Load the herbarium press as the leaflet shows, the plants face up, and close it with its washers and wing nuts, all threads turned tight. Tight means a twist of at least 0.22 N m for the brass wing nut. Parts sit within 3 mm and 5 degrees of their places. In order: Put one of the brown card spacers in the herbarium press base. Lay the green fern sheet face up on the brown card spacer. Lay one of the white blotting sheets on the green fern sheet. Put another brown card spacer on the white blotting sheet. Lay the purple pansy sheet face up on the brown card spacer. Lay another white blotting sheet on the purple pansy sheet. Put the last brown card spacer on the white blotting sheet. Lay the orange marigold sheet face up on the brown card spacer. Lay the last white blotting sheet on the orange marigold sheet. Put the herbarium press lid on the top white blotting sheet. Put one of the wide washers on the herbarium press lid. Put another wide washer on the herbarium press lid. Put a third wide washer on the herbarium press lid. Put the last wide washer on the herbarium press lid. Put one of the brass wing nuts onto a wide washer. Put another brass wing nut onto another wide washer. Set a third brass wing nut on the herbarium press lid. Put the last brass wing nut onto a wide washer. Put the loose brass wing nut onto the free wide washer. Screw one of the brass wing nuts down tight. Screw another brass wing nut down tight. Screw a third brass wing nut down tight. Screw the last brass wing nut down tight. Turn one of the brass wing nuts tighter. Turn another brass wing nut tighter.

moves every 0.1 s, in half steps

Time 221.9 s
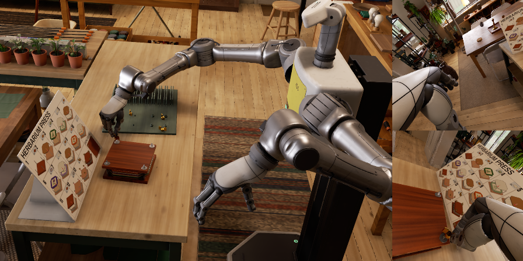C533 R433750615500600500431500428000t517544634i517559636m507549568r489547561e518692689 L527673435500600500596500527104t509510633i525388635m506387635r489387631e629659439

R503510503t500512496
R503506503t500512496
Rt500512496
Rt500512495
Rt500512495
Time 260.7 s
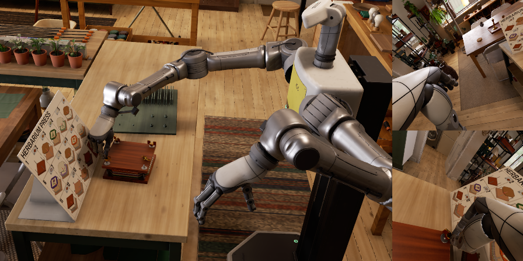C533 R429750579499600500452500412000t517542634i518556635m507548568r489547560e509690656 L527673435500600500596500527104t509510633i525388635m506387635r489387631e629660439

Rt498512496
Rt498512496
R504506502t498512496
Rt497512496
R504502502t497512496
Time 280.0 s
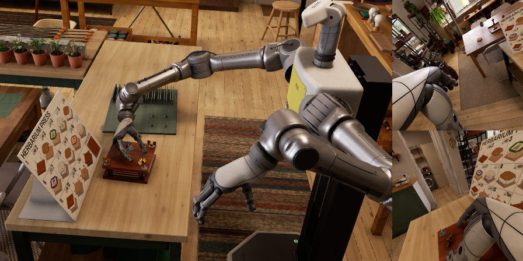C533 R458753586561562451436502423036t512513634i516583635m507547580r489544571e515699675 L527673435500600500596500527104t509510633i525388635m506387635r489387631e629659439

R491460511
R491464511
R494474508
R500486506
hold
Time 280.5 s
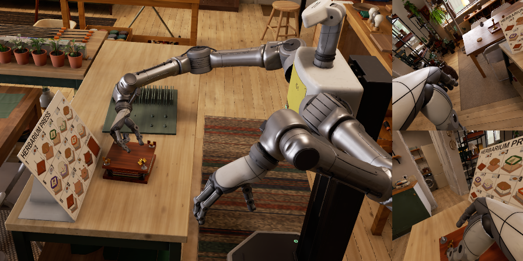C533 R456744588561563451436502423031t513518634i516583635m507547580r489544571e514695677 L527673435500600501596500527104t509510633i525388635m506387635r489387631e629659439

hold
hold
R501502501
Rt500498499i500503500
R503500500506500506500
R507498499510502513500t500498500
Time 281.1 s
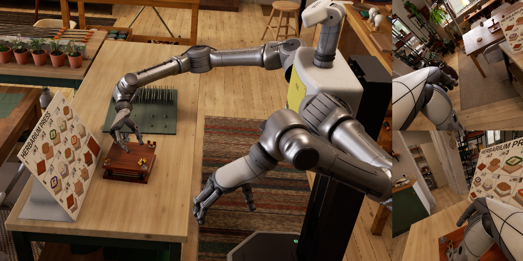C533 R456744588560564452436502423033t513517634i516585635m507547580r489544571e514694677 L527673435500600500596500527104t509510633i525388635m506387635r489387631e629659439

R510496496515502519500e498462521
R511494495519500526500e498450521
R513496493522500529500e498444518
R513496493522500529500
R513498493522500529500
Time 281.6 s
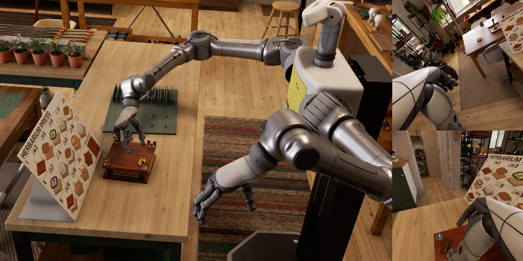C533 R458744587540585467435500424034t513516634i516585635m507547580r489544571e514682683 L527673435500600500596500527104t509510633i525388635m506387635r489387631e629659440

R513498493522500529500
R513498493522500529500
R513498493522500529500
R514498492522500529500e496434482
R516498493522498529500e496454482
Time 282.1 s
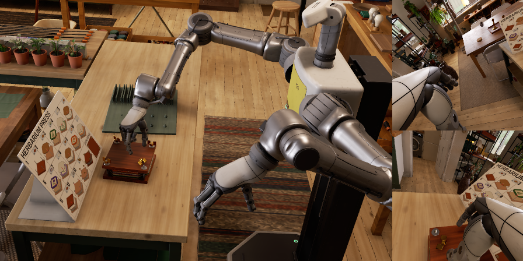C533 R460744585515598486435499424034t513516634i516585635m507547580r489544571e513664682 L527673435500600500596500527104t509510633i525388635m506387635r489387631e629659439

R516500493522498529500e497482489
R514500492521500527500e497506494
R513502493521500527500e496516493
R513502493522500529500e493514484
R513500490522500529500
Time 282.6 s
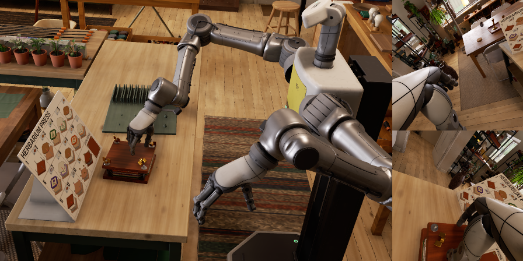C533 R462743584488599507436498423034t513516634i516585635m507547580r489544571e513664680 L527673435500600500596500527104t509510633i525388635m506387635r489387631e629659439

R513502490522500529500
R513504493522500529500
R514504495522498529500
R513504493522498529500
R513502493522500529500
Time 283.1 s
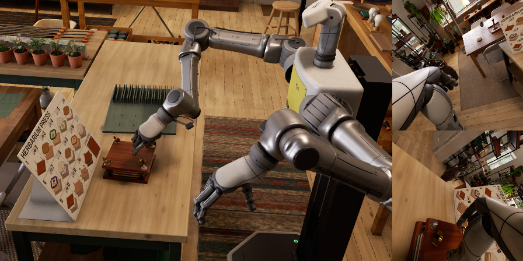C533 R464743582462589526438496422034t513516634i516585635m507547580r489544571e510667672 L527673435500600500596500527104t509510633i525388635m506387635r489387631e629659439

R513504493522500529500
R513504493521500527500
R513506493522500529500e490500446
R513506493522500529500
R510504493523500527500
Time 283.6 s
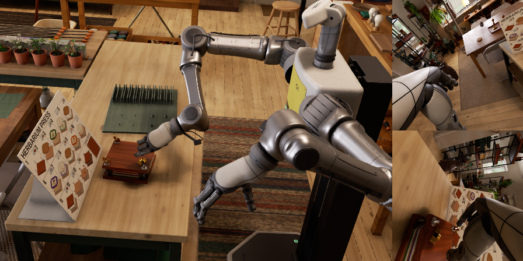C533 R466744580440568542439495421034t513516634i516585635m507547580r489544571e508669660 L527673435500600500596500527104t509510633i525388635m506387635r489387631e629660439

R511506495523500527500
R511510495521500527500
R511514495518500524500
R509518497514500517500
R506518500507500510500
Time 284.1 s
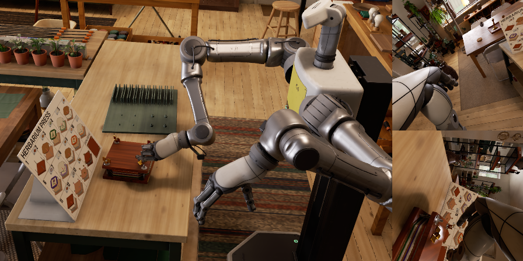C533 R468746579428547551440495420034t513516634i516585635m507547580r489544571e507674647 L527673435500600500596500527104t509510633i525388635m506387635r489387631e629660439

R504512502
R501504501501500501500e500492492
hold
hold
hold
hold
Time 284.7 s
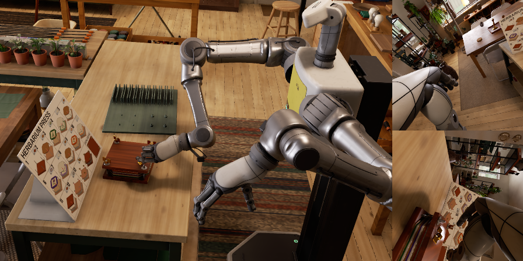C533 R468747579427545552440495420034t513516634i516585635m507547580r489544571e507675646 L527673435500600500596500527104t509510633i525388635m506387635r489387631e629659439

hold
R501502501
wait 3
R498506504
R494514506
R490522507500502500500
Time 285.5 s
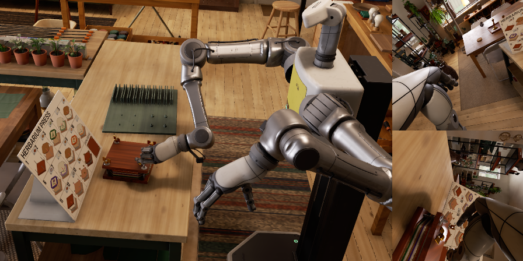C533 R466749579428545552440495420034t513516634i516585635m507547580r489544571e507676646 L527673435500600500596500527104t509510633i525388635m506387635r489387631e629659439

R488528508499504501500
R491528508
R494524506
R497518506500500500500
R498516504
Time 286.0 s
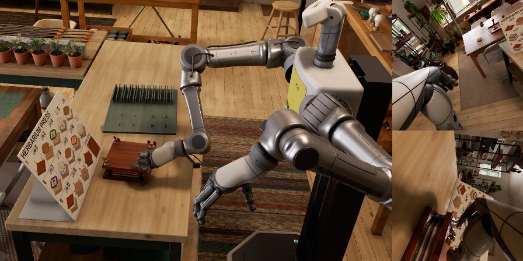C533 R464755580428545553438495421034t513516634i516585635m507547580r489544571e508681646 L527673435500600500596500527104t509510633i525388635m506387635r489387631e629659439

R500512503
R501508504
hold
R501502501
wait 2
Rt500502500i500498500
Rt501505500i500495500
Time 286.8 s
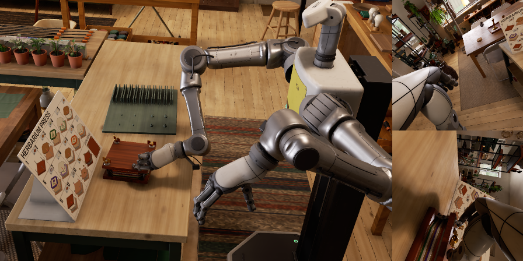C533 R464756581428545553439495421033t513517634i516584635m507547580r489544571e508683646 L527673435500600501596500527104t509510633i525388635m506387635r489387631e629659439

Re499492493
Rt501504500i500495500
Rt500503500i500495500
Rt500503500i500495500
Rt501504500i500495500
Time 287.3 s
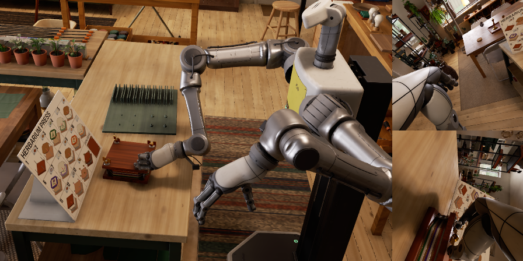C533 R464756581428545553438495421023t514523634i516576635m507547580r489544571e508682645 L527673435500600501596500527104t509510633i525388635m506387635r489387631e629659439

Rt501504500i500495500
Rt501504500i500495500
Rt500502500i500498500
Rt500506499i501494499m500500499r500500499
Rt501511497i502489497m500500496r500500497
Rt501513497i502487497
Rt501514497i501486497m500500497r500500497
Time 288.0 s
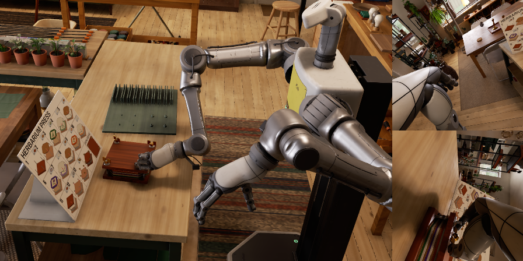C533 R464756581428545553438495421018t515526634i517573635m507547577r489544569e508682645 L527673435500600500596500527104t509510633i525388635m506387635r489387631e629659439

Rt501514497m500500497r500500497
Rt501514497m500500497r500500497
Rt501514497m500500497r500500497
Rt501514497m500500497r500501497
Rt501514497i502487496m500500497r500501497
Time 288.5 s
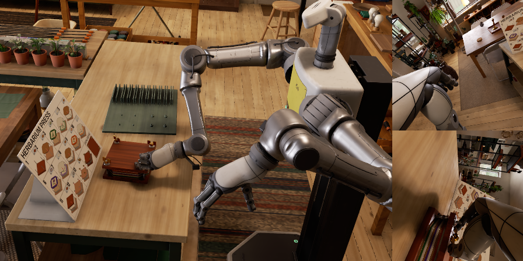C533 R464756581428545553439495421018t515526634i516573636m507547572r489544564e508682645 L527673435500600500596500527104t509510633i525388635m506387635r489387631e629659439

Rt501514497m500500497r500501497
Rt501514497m500501497r500501498
Rt501514497
Rt500514497r500502499
R503498503t500514497
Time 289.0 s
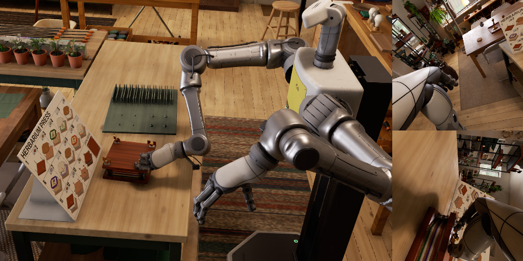C533 R464756581428545553439495421019t514526634i516573635m507548568r489547560e508682645 L527673435500600500596500527104t509510633i525388635m506387635r489387631e629659439

R503496503t500514497
R501490501t500514497
R501486501t500514497
R501480501t500514497
R501474501t500514497
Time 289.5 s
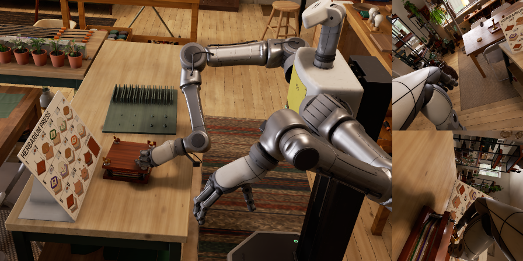C533 R464752580428545553439495421019t514526634i516573635m507548568r489547560e507680646 L527673435500600501596500527104t509510633i525388635m506387635r489387631e629659439

R501470501t500514497
R503470503t500514497e498472504
R503474503t500514497e499474501
R501478501t500514497e499480499
R501488501t500514497e499486496
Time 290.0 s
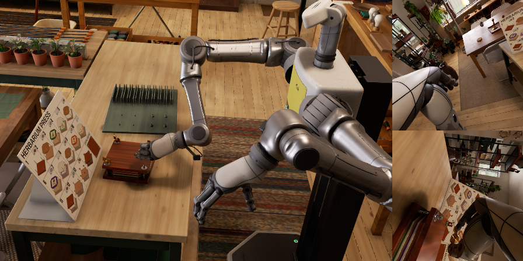C533 R464745580428545553439495421019t514526634i516573635m507548568r489547560e507674647 L527673435500600501596500527104t509510633i525388635m506387635r489387631e629659439

Rt500514497e500492497
Rt500514497
Rt500514497
Rt500514497
R501500501t500514497
R501498501497500497500t500514497
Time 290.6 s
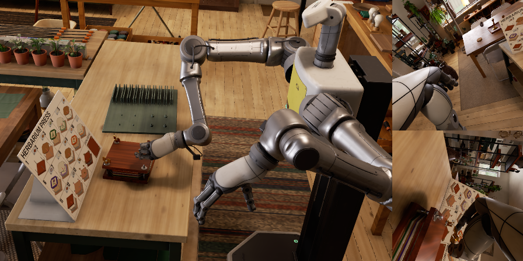C533 R464745581428545553439495421019t514526634i516573635m507548568r489547560e507673647 L527673435500600500596500527104t509510633i525388635m506387635r489387631e629659439

R500498503492500491500t500514497
R500496503488502484500t500514497
R500494503482502478500t499514497
R498492504478500474500t499514497
R497492503477500473500t499514497
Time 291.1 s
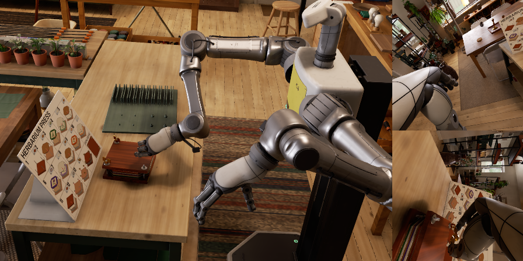C533 R464745580436560548437495422019t514526634i516573635m507548568r489547560e507671655 L527673435500600501596500527104t509510633i525388635m506387635r489387631e629659439

R497492503475500474500t499514497
R497494503475500474500t499514497e506486541 Le497496500
R497494503477500473500t499514497
R497494503477502473500t499514497
R497496503477502473500t499514497
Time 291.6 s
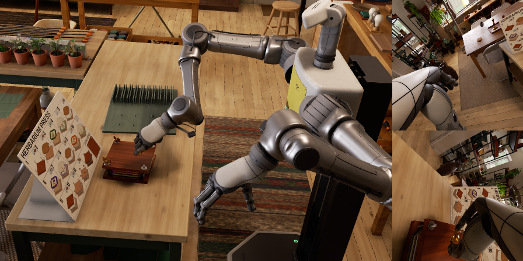C533 R463744580458585531435495424019t514526634i516573635m507548568r489547560e509669667 L527673435500600501596500527104t509510633i525388635m506387635r489387631e629659440

R497498506475500474500t499514497
R497498506475500474500t499514497
R497498506477500473500t499514497
R496498504477502473500t499514497e507490519
R496500504477502475500t499514497
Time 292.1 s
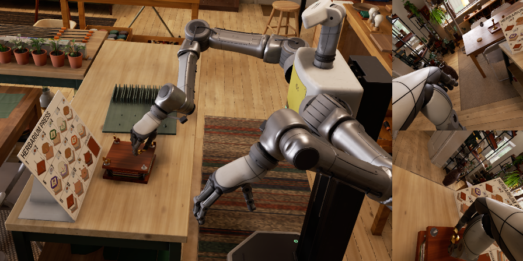C533 R463744580482598511433496426019t514526634i516573635m507548568r489547560e511668676 L527673435500600500596500527104t509510633i525388635m506387635r489387631e629659440

R496500504477500475500t499514497
R497504506475500474500t499514497
R497504506475502474500t499514497
R496504504477502473500t499514497
R497506503477500473500t499514497
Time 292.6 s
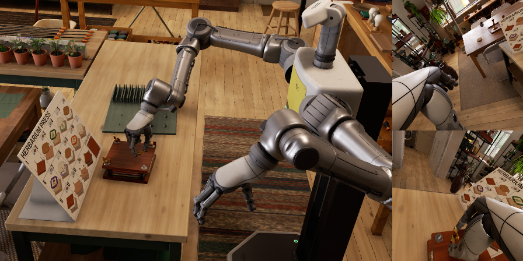C533 R462744579508599488431497428019t514526634i516573635m507548568r489547560e513668680 L527673435500600500596500527104t509510633i525388635m506387635r489387631e629659440

R498506504477500475500t499514497e497480491
R497506506477502475500t499514497
R494506506477502475500t499514497
R497510503477502473500t499514497
R500510503477500473500t499514497
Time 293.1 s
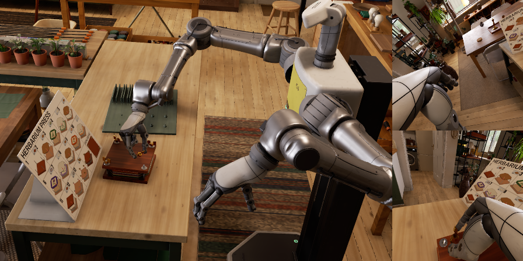C533 R462746579531589467430498429019t514526634i516573635m507548568r489547560e513670680 L527673435500600501596500527104t509510633i525388635m506387635r489387631e630659440

R500512503477500473500t499514497
R498512504475500474500t498514497
R498512504475502474500t498514497
R500514503477502473500t498514497
R500512503478500477500t498514497
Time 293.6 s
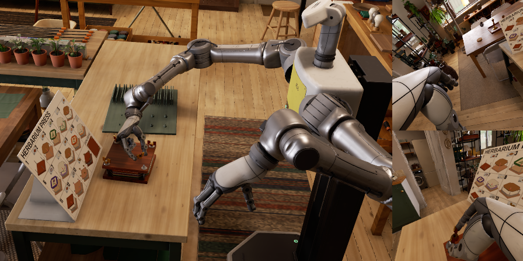C533 R461747579549571450429500430019t514526634i516573635m507548568r489547560e515692681 L527673435500600500596500527104t509510633i525388635m506387635r489387631e630659440

R500510503483500483500t498514497
R500506503489500488500t498514497
Rt498514497
R503502503t498514497
Rt498514497
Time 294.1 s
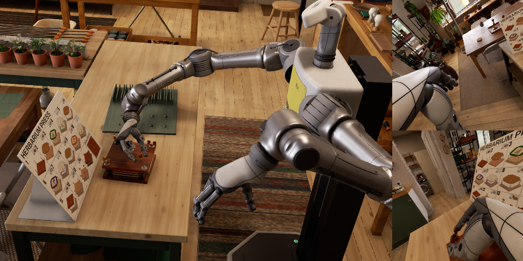C533 R461749578557559443429500430019t514526634i516573635m507548568r489547560e517699679 L527673435500600501596500527104t509510633i525388635m506387635r489387631e630659440

Rt498514497
R504500499t498514497
R510502496t498514497
R516504490t498514497e497490500
R519508488t498514497
R517510489t498514497
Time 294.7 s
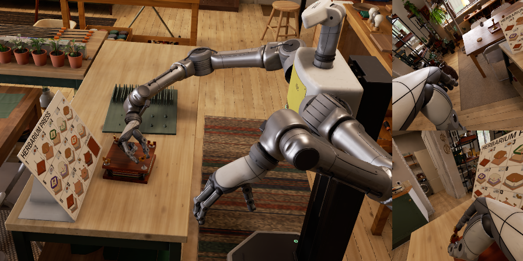C533 R464749576557559443429500430019t514526634i516573635m507548568r489547560e516698680 L527673435500600500596500527104t509510633i525388635m506387635r489387631e629659440

R511514495t498514497
R506514500t498514497
R503512503t498514497
R501510501t498514497
R503508500t498514497i503487497
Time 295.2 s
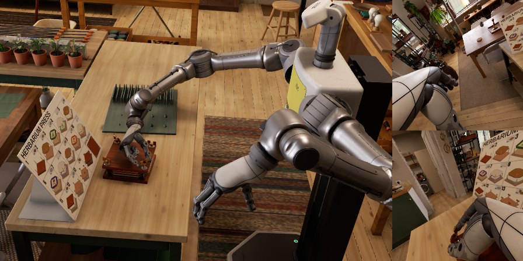C533 R465752575557559443429500430019t514526634i516573635m507548568r489547560e517700679 L527673435500600500596500527104t509510633i525388635m506387635r489387631e629659440

Rt498514497
Rt497514497i502487497
Rt498514497
Rt498514497
Rt498514497
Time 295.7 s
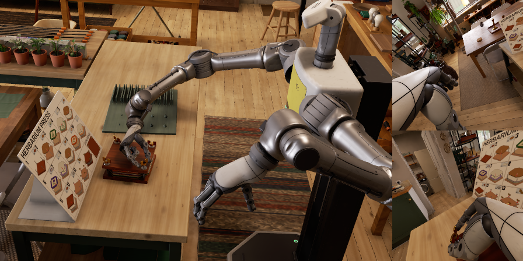C533 R465753575557559443429500430019t514526634i517572635m507548568r489547560e517701679 L527673435500600500596500527104t509510633i525388635m506387635r489387631e629659440

R503504503t498514497
Rt498514497
R501506501t498514497
R501508501t498514497
R503510503t498514497
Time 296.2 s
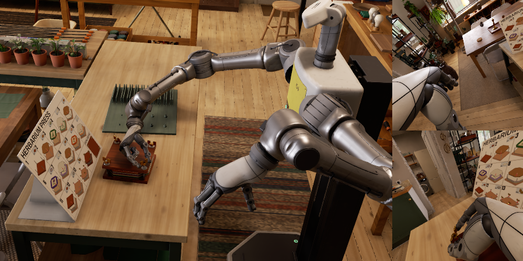C533 R465753575557559443429500430019t514526634i517572635m507548568r489547560e517701679 L527673435500600500596500527104t509510633i525388635m506387635r489387631e629659440

Rt498514497
R504510502t498514497
Rt498514497
Rt500509498i500493498
Rt499501500i499500500
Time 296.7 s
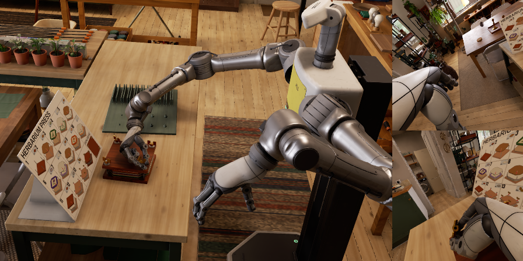C533 R465755575557559443429500430000t517538632i518561633m507548568r489547560e517702679 L527673435500600500596500527104t509510633i525388635m506387635r489387631e629659440

Rt498496501i499503501r500499501
R501500501t499497501m500500502
Rt499499501i500501501r500499502
R501498501t499500500m500500502
R501494501t499497502i499505502m499499511r500497510
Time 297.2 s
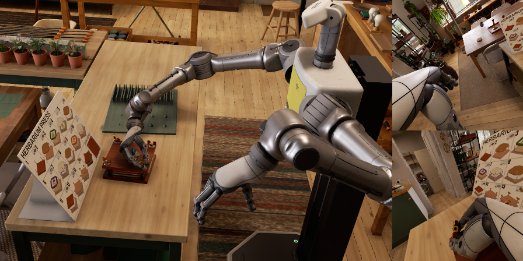C533 R465754575557559443429500430004t516536633i517564634m507548570r489546562e517702679 L527673435500600500596500527104t509510633i525388635m506387635r489387631e629659440

R503488503t500501501i499501501
R501486504i500498501
R496486510t501505500
R493488515501500501500t501505500i501495500
R487492521503500503500t500503499i500497499
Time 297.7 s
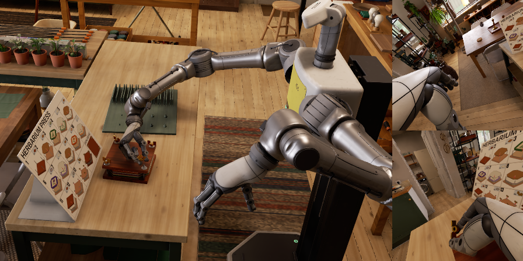C533 R465751576557559443429500430004t516536635i517564636m507547580r489543571e517700680 L527673435500600501596500527104t509510633i525388635m506387635r489387631e629659440

R482496528503500503500t501508498i501492498m500500497r500501498
R481498529503500503500t501505498r500500497
R481500529503500503500t500505499m500500496r500500497
R481500529504500504500t500503499i501497499m500500497r500500497
R487500524t500498501i500501501m500500503r500500503e497490497
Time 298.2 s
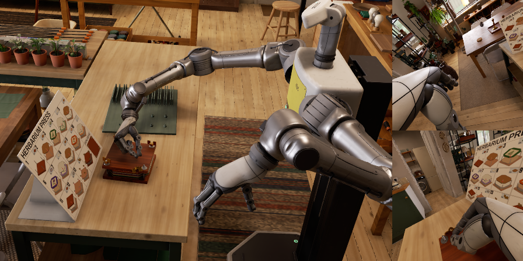C533 R459751584555563445429501430000t517543633i518557634m507547576r489543568e517698681 L527673435500600500596500527104t509510633i525388635m506387635r489387631e629659440

R495500513t500500501i500499501e497490497
R501502504m500500504
Rt500502501i500497500
Rt500503501
Rt500501500i500499500
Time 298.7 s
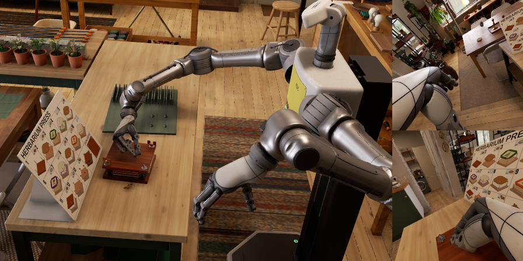C533 R457751586554564445429501430000t517543635i518557636m507547580r489543571e517697681 L527673435500600501596500527104t509510633i525388635m506387635r489387631e630659440

R503492500503500503500t500499500i500501500
R503478500507500507500t498490500i499510501
R503470494515500513500t497481500i499521500
R505470485522502520500t497480499i499522499
R508478476525502523500i499515499
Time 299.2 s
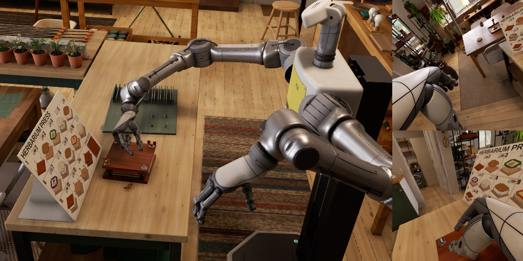C533 R457746584547574452428501430019t514526635i517575636m507547580r489543571e515688683 L527673435500600500596500527104t509510633i525388635m506387635r489387631e630659440

R506488472525502526500
R506496469525502526500e482412470
R506498469525502526500
R505498468525502526500
R508498468523502525500
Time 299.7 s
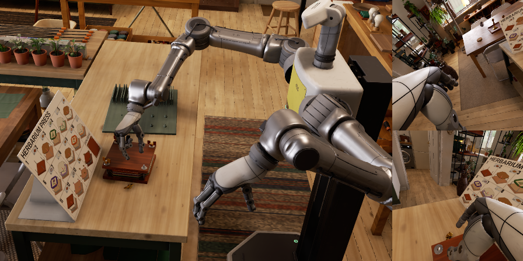C533 R457745576527592472427500432028t514520634i516581636m507547580r489543571e511664674 L527673435500600500596500527104t509510633i525388635m506387635r489387631e629659440

R511500468523502525500
R511502468525502526500
R508502468525502526500
R508502468523502525500
R506500466523502525500
